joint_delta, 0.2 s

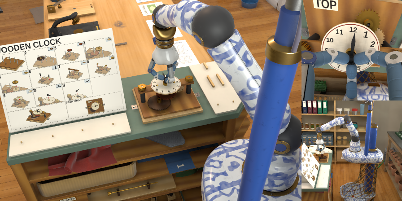R joints -56 32 -48 96 26 64 118, 497 168 1012, -1 -1 -100, -46 -89 1, 9, tips 0 -13 132, 10 7 132, -11 6 132. Torso joints 548. Base. Camera -460 483 1788, 73 -19 -65, -29 -95 -5

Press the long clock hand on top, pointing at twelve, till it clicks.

R500500500500500500501509t500523480i472483467m529483467 B500500500
